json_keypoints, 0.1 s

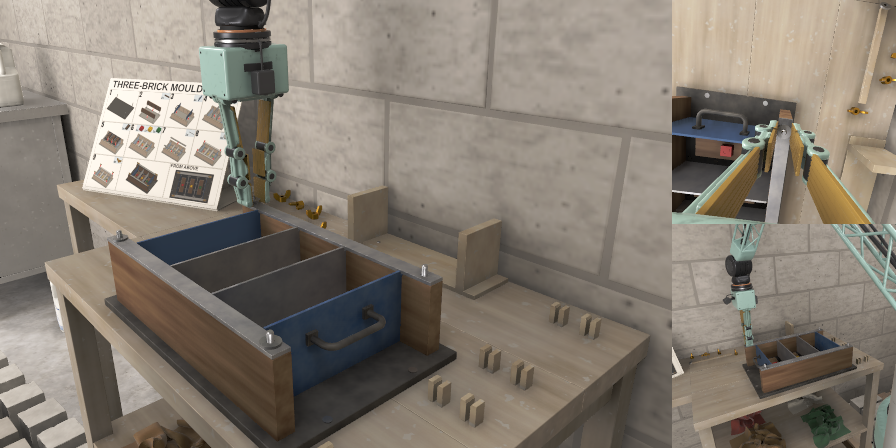R 775 168 143, 0 0 -100, 99 -10 0, 22. Base. Camera 164 -610 448, 68 65 -35, 69 -73 -2
{"arm": {"points": [774.8, 168.2, 263.4, 754.2, 170.4, 143.3, 795.9, 166.2, 143.4]}, "base": [0.0, 0.0, 0.000]}

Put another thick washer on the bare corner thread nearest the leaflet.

{"arm": {"points": [774.9, 168.2, 263.5, 746.9, 171.2, 143.4, 803.5, 165.5, 143.6]}, "base": [-0.1, 0.0, 0.000]}
